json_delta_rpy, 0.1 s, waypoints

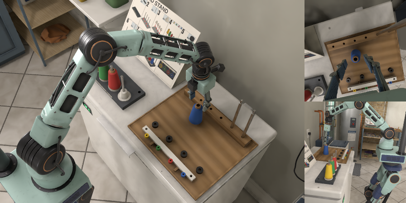R 616 -142 152, 9 -1 -100, -8 -100 0, 64. Base. Camera -35 -553 1209, 40 42 -82, 72 -70 -1

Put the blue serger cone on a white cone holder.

{"arm": {"position": {"x": 0.0, "y": 0.0, "z": -16.7}, "rotation": {"roll": -0.1, "pitch": 0.4, "yaw": -0.2}}, "base": {"forward": 0.1, "left": -0.3, "turn_left": 0.0}}
